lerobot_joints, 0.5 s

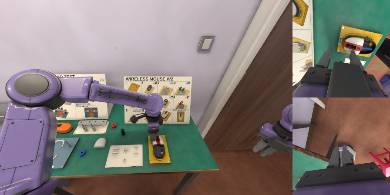R joints 94 83 102 110 -36 -132 -66, 434 -405 913, 1 0 -100, -60 -80 0, 12. L joints 133 23 55 107 -31 -79 13, 437 58 876, -1 -1 -100, -96 -28 1, 59. Torso joints 605. Base. Camera 132 19 1337, 78 18 -59, 22 -97 0
{"right_j1.pos": 93.8, "right_j2.pos": 82.5, "right_j3.pos": 102.3, "right_j4.pos": 109.5, "right_j5.pos": -35.5, "right_j6.pos": -132.3, "right_j7.pos": -66.5, "right_grip.pos": 12, "left_j1.pos": 132.8, "left_j2.pos": 22.6, "left_j3.pos": 54.9, "left_j4.pos": 107.2, "left_j5.pos": -31.1, "left_j6.pos": -79.4, "left_j7.pos": 13.2, "left_grip.pos": 63, "t1.pos": 605.5, "forward.pos": 0.0, "left.pos": 0.0, "turn_left.pos": 0.0}

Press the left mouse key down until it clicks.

{"right_j1.pos": 93.9, "right_j2.pos": 82.4, "right_j3.pos": 102.3, "right_j4.pos": 109.3, "right_j5.pos": -35.3, "right_j6.pos": -132.6, "right_j7.pos": -66.3, "right_grip.pos": 12, "left_j1.pos": 133.8, "left_j2.pos": 22.2, "left_j3.pos": 54.9, "left_j4.pos": 107.4, "left_j5.pos": -30.8, "left_j6.pos": -80.1, "left_j7.pos": 13.8, "left_grip.pos": 63, "t1.pos": 604.3, "forward.pos": 0.0, "left.pos": 0.0, "turn_left.pos": 0.0}
